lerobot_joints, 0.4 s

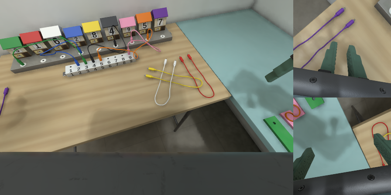R joints 115 78 -62 120 96 -105 38, 428 -391 185, 8 1 -100, -7 100 1, 110. L joints 147 94 -111 128 58 -91 -94, 424 528 118, 30 42 -85, 80 -60 -1, 20. Torso joints 299. Base. Head 0 60. Camera 213 0 442, 50 0 -87, 0 -100 0
{"right_j1.pos": 115.2, "right_j2.pos": 77.5, "right_j3.pos": -61.5, "right_j4.pos": 120.0, "right_j5.pos": 96.0, "right_j6.pos": -104.5, "right_j7.pos": 38.4, "right_grip.pos": 100, "left_j1.pos": 146.7, "left_j2.pos": 94.1, "left_j3.pos": -111.1, "left_j4.pos": 127.5, "left_j5.pos": 58.4, "left_j6.pos": -91.0, "left_j7.pos": -93.9, "left_grip.pos": 18, "t1.pos": 298.6, "forward.pos": 0.0, "left.pos": 0.0, "turn_left.pos": 0.0, "pan.pos": 0.1, "tilt.pos": 60.3}

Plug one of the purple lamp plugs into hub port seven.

{"right_j1.pos": 115.2, "right_j2.pos": 77.5, "right_j3.pos": -61.5, "right_j4.pos": 119.9, "right_j5.pos": 96.0, "right_j6.pos": -104.6, "right_j7.pos": 38.4, "right_grip.pos": 100, "left_j1.pos": 144.1, "left_j2.pos": 106.0, "left_j3.pos": -109.7, "left_j4.pos": 131.3, "left_j5.pos": 50.4, "left_j6.pos": -77.2, "left_j7.pos": -113.0, "left_grip.pos": 18, "t1.pos": 298.6, "forward.pos": 0.1, "left.pos": 0.0, "turn_left.pos": 0.0, "pan.pos": -0.1, "tilt.pos": 60.2}
